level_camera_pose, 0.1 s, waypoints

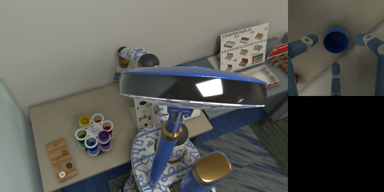R -46 1227 982, 0 100 0, -54 0 84, 70, tips 0 -43 147, 37 21 147, -37 21 147. Base. Camera 1298, 6 82 57, 100 -7 0
R488807495500600500446500584070t500500500i500500500m500500500 B500500500

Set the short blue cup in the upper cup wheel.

R488808495500600500446500584069 B500499500
